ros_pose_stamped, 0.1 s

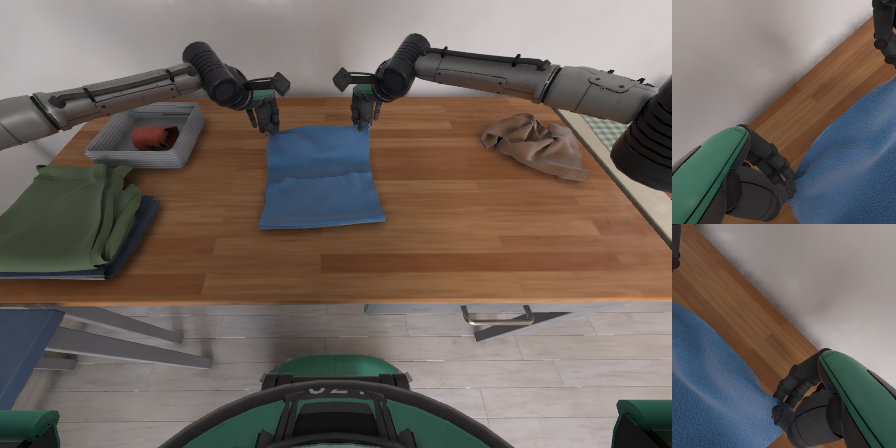R 674 -61 893, 5 5 -100, 96 27 6, 1, tips 16 43 122, 22 59 125, 4 60 125, -13 54 122, -28 57 109. L 653 153 895, 7 -5 -100, -99 13 -8, 0, tips 16 -45 122, 20 -58 126, 4 -53 124, -13 -49 122, -28 -51 109. Base. Head 0 49. Camera 136 0 1269, 55 0 -84, 0 -100 0
right_pose: {position: {x: 0.6740, y: -0.0608, z: 0.8929}, orientation: {x: 0.605, y: 0.795, z: 0.037, w: 0.004}}
right_gripper: {position: 0.0011}
right_thumb: {thumb_x: 0.0161, thumb_y: 0.0432, thumb_z: 0.1219}
right_index: {index_x: 0.0217, index_y: 0.0590, index_z: 0.1247}
right_middle: {middle_x: 0.0039, middle_y: 0.0596, middle_z: 0.1248}
right_ring: {ring_x: -0.0129, ring_y: 0.0544, ring_z: 0.1218}
right_little: {little_x: -0.0275, little_y: 0.0566, little_z: 0.1093}
left_pose: {position: {x: 0.6526, y: 0.1532, z: 0.8950}, orientation: {x: -0.657, y: 0.753, z: -0.044, w: 0.010}}
left_gripper: {position: 0.0000}
left_thumb: {thumb_x: 0.0165, thumb_y: -0.0451, thumb_z: 0.1219}
left_index: {index_x: 0.0199, index_y: -0.0585, index_z: 0.1260}
left_middle: {middle_x: 0.0039, middle_y: -0.0531, middle_z: 0.1245}
left_ring: {ring_x: -0.0129, ring_y: -0.0488, ring_z: 0.1218}
left_little: {little_x: -0.0280, little_y: -0.0509, little_z: 0.1095}
base: {forward: 0.0000, left: 0.0000, turn_left: 0.000}
head: {pan: -0.001, tilt: 0.850}

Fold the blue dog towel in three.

right_pose: {position: {x: 0.6573, y: -0.0617, z: 0.9017}, orientation: {x: 0.605, y: 0.795, z: 0.043, w: 0.004}}
right_gripper: {position: 0.0000}
right_thumb: {thumb_x: 0.0190, thumb_y: 0.0678, thumb_z: 0.1092}
right_index: {index_x: 0.0202, index_y: 0.0421, index_z: 0.1177}
right_middle: {middle_x: 0.0045, middle_y: 0.0508, middle_z: 0.1211}
right_ring: {ring_x: -0.0129, ring_y: 0.0548, ring_z: 0.1218}
right_little: {little_x: -0.0274, little_y: 0.0570, little_z: 0.1093}
left_pose: {position: {x: 0.6351, y: 0.1520, z: 0.9032}, orientation: {x: -0.657, y: 0.752, z: -0.050, w: 0.013}}
left_thumb: {thumb_x: 0.0193, thumb_y: -0.0699, thumb_z: 0.1085}
left_index: {index_x: 0.0196, index_y: -0.0381, index_z: 0.1170}
left_middle: {middle_x: 0.0049, middle_y: -0.0444, middle_z: 0.1204}
left_ring: {ring_x: -0.0129, ring_y: -0.0487, ring_z: 0.1218}
left_little: {little_x: -0.0280, little_y: -0.0508, little_z: 0.1095}
base: {forward: 0.0001, left: 0.0000, turn_left: 0.000}
head: {pan: -0.003, tilt: 0.848}
